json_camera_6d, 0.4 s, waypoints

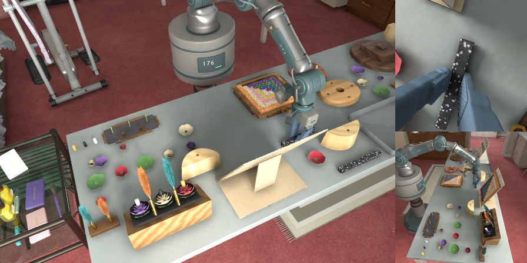R 365 16 1122, 5 69 72, -47 -62 62, 18. Base. Camera 860, -5 -68 -73
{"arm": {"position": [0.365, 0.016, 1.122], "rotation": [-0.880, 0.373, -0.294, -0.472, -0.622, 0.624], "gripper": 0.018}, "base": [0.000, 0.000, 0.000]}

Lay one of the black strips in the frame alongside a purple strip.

{"arm": {"position": [0.349, -0.047, 1.123], "rotation": [-0.884, 0.365, -0.291, -0.465, -0.625, 0.628], "gripper": 0.013}, "base": [0.000, 0.000, 0.000]}
